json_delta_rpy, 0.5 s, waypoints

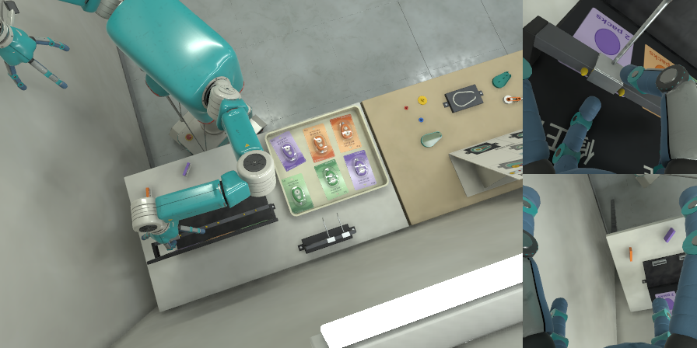R 333 -69 497, 0 0 -100, 0 100 0, 126, tips 0 -73 123, 72 0 123, 0 72 123, -72 0 123. L 462 441 277, 18 22 -96, -64 -71 -28, 28, tips 0 21 123, 91 0 113, 0 -21 123, -91 0 113. Base. Camera 243 604 1201, -11 -10 -99, -67 74 0

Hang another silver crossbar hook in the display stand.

{"right": {"position": {"x": -0.2, "y": 0.2, "z": 0.0}}, "left": {"position": {"x": -42.1, "y": 33.6, "z": 84.7}, "rotation": {"roll": -6.8, "pitch": -2.9, "yaw": -1.6}, "grip": 0.23, "thumb": {"thumb_x": 0.0, "thumb_y": -0.1, "thumb_z": 0.0}, "index": {"index_x": 3.0, "index_y": 0.0, "index_z": -3.0}, "middle": {"middle_x": 0.0, "middle_y": -0.1, "middle_z": 0.0}, "ring": {"ring_x": -3.0, "ring_y": 0.0, "ring_z": -3.0}}}
